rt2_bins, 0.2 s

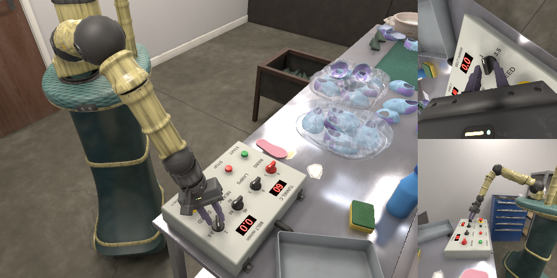R 499 402 895, 16 38 -91, -1 -92 -39, 28. Camera 992 352 1606, -76 6 -65, 9 100 -1

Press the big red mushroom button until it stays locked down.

0 115 114 146 128 128 119 255
